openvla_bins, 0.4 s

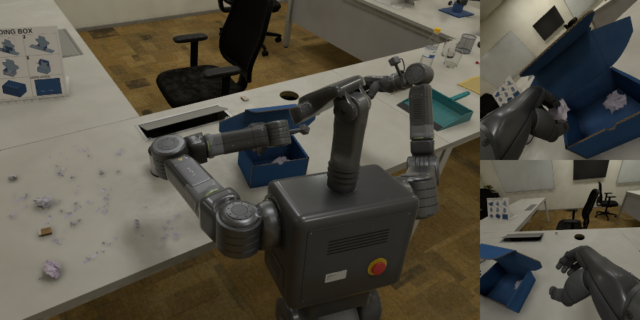R 394 -203 1439, -66 69 30, -29 -60 74, 37, tips 15 21 124, 21 73 125, 4 72 125, -12 73 122, -28 75 109. L 60 -41 1388, -14 60 79, 31 78 -54, 14, tips 15 -30 125, 21 -58 125, 4 -59 126, -12 -52 121, -27 -54 109. Base. Camera 963, 6 -79 -61

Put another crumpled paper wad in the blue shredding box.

128 128 128 128 128 128 97 128 128 128 128 128 128 128 128 128 128 128 128 128 128 128 149 137 176 101 137 125 29 128 128 128 128 128 128 128 128 128 128 128 128 128 128 128 128 128 128
